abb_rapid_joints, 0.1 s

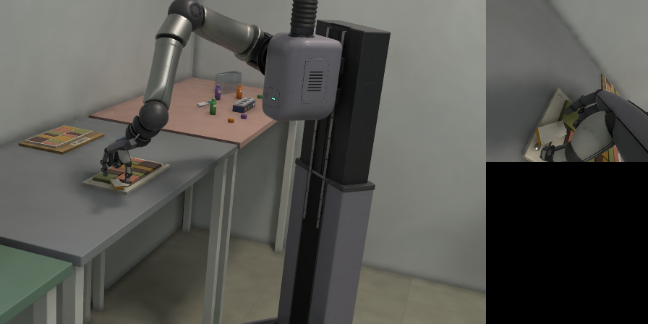R joints 116 -6 29 91 95 60 -41, 517 -51 40, -1 -3 -100, 58 -82 2, 37, tips 13 5 104, 13 74 105, 5 36 62, -8 34 55. Torso joints 769. Base. Camera 969 1488 605, -44 -84 -30, -89 44 9
MoveAbsJ [115.9,-5.6,29.0,90.7,95.4,59.7,-40.7], vmax, fine, tool0;
g_MoveTo 37.0;
Set_thumb [12.6,5.4,104.1];
Set_index [12.9,73.6,105.2];
Set_middle [5.5,36.2,62.2];
Set_ring [-8.4,33.6,55.4];
Set_torso [768.9];
Set_base [0.0,0.0,0.0];

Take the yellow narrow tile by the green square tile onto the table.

MoveAbsJ [112.1,-7.7,30.2,82.2,104.0,68.7,-39.2], vmax, fine, tool0;
g_MoveTo 37.2;
Set_thumb [12.6,5.2,104.1];
Set_index [12.9,73.9,105.1];
Set_middle [4.9,36.3,62.4];
Set_ring [-9.1,33.6,55.5];
Set_base [0.1,0.2,0.0];
